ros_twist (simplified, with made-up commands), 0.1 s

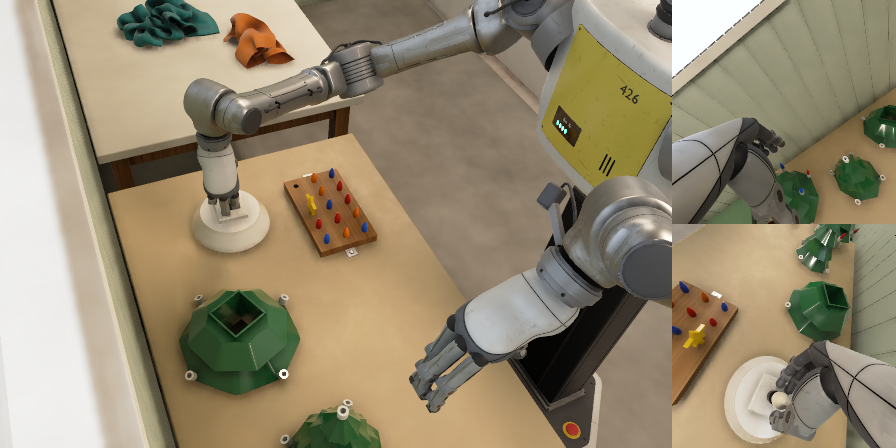R 651 -371 107, -11 -46 -88, 21 86 -47, 31, tips 15 27 134, 26 75 135, 7 75 135, -11 44 71. L 563 300 442, 0 0 -100, -100 0 0, 104, tips 9 10 133, 25 -112 135, 6 -113 135, -11 -113 131. Base. Camera 875 543 1059, -31 -59 -75, -91 41 6

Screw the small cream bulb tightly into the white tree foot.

right_twist: {linear: {x: -0.006, y: 0.000, z: 0.002}, angular: {x: 0.00, y: -0.02, z: 2.08}}
right_gripper: {position: 0.031}
right_thumb: {thumb_x: 0.000, thumb_y: 0.000, thumb_z: 0.000}
right_index: {index_x: 0.000, index_y: 0.000, index_z: 0.000}
right_middle: {middle_x: 0.000, middle_y: 0.000, middle_z: 0.000}
right_ring: {ring_x: 0.000, ring_y: 0.000, ring_z: 0.000}
left_twist: {linear: {x: 0.000, y: 0.000, z: 0.000}, angular: {x: 0.00, y: 0.00, z: 0.00}}
left_gripper: {position: 0.104}
left_thumb: {thumb_x: 0.000, thumb_y: 0.000, thumb_z: 0.000}
left_index: {index_x: 0.000, index_y: 0.000, index_z: 0.000}
left_middle: {middle_x: 0.000, middle_y: 0.000, middle_z: 0.000}
left_ring: {ring_x: 0.000, ring_y: 0.000, ring_z: 0.000}
cmd_vel: {linear: {x: 0.000, y: 0.000}, angular: {z: 0.00}}
